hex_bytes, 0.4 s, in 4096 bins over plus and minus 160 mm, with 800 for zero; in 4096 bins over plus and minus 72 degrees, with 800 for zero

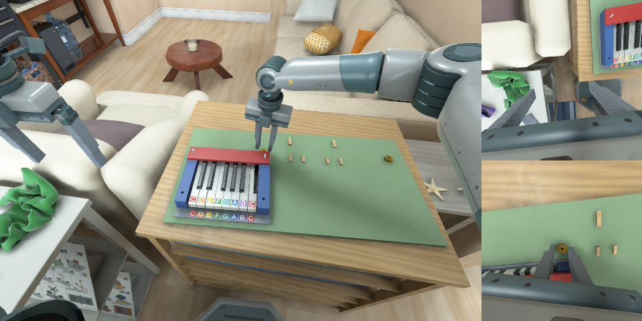R 80 539 511, 0 100 0, 94 0 -34, 32. L -365 351 298, 0 100 0, 100 0 -9, 128. Base. Camera 587, 0 77 64, 100 0 0

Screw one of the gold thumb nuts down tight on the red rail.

7FA80C8C87FF7FF807BF7800800800800800800000800800800
